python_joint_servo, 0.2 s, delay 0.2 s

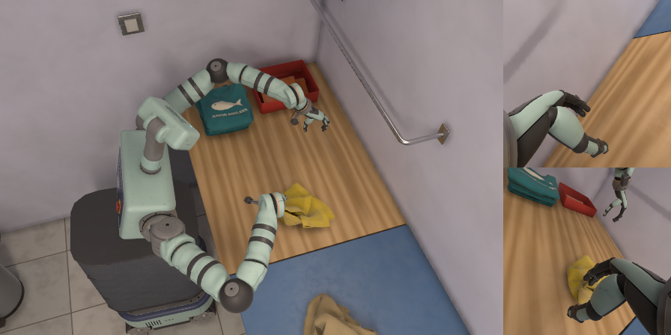R joints 100 85 -67 123 118 -69 44, 484 -156 925, -16 5 -99, 74 67 -9, 48, tips 13 9 105, 18 70 105, 3 70 105. L joints 124 53 -97 72 108 -66 61, 719 137 957, 0 0 -100, -99 13 0, 56, tips 13 -5 105, 18 -74 105, 4 -74 105. Torso joints 118. Base. Camera 249 -884 2265, 12 56 -82, 98 -22 0
right.servo_j([1.742, 1.477, -1.165, 2.155, 2.064, -1.198, 0.763])
right.gripper.move(0.048)
right.move_thumb(0.013, 0.009, 0.105)
right.move_index(0.018, 0.070, 0.105)
right.move_middle(0.003, 0.070, 0.105)
left.servo_j([2.156, 0.918, -1.686, 1.254, 1.886, -1.160, 1.058])
left.gripper.move(0.056)
left.move_thumb(0.013, -0.005, 0.105)
left.move_index(0.018, -0.074, 0.105)
left.move_middle(0.004, -0.074, 0.105)
torso.move(0.118)
base.move(0.000, 0.000, 0.000)

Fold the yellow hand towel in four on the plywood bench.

right.servo_j([1.743, 1.390, -1.212, 2.165, 2.083, -1.246, 0.827])
right.move_index(0.018, 0.068, 0.105)
right.move_middle(0.004, 0.071, 0.105)
